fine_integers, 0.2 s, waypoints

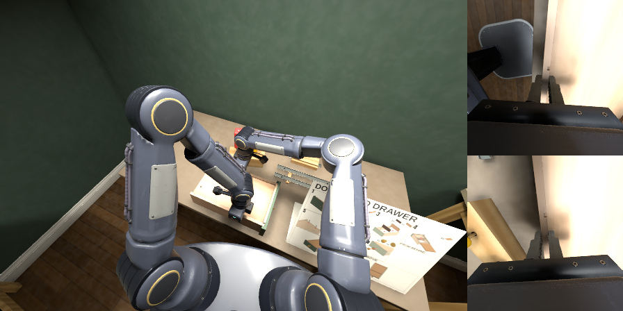R 508 45 896, 0 0 -100, -97 25 0, 12. L 302 31 896, 0 0 -100, 97 -25 0, 12. Base. Camera 48 12 1583, 62 11 -78, 17 -99 0
50800,4540,89622,19225,-24837,-1,1173,30219,3113,89642,-24790,-19264,62,1174,0,0,0

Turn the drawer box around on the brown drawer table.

51530,6188,89622,18342,-25487,-15,0,30694,6240,89642,-25439,-18381,72,0,25,-68,1
